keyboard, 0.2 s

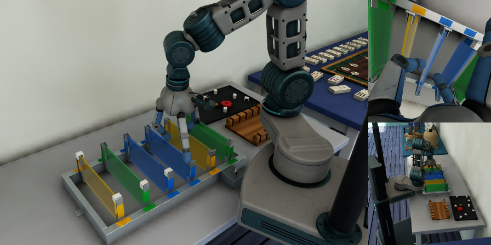R -11 543 790, -2 100 7, -97 0 -26, 27, tips 0 -23 157, 123 0 139, 0 23 158, -123 0 139. Base. Camera 692, 1 54 84, 100 -2 0

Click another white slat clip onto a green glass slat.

> d6 f1 w41 k1 e8 x1
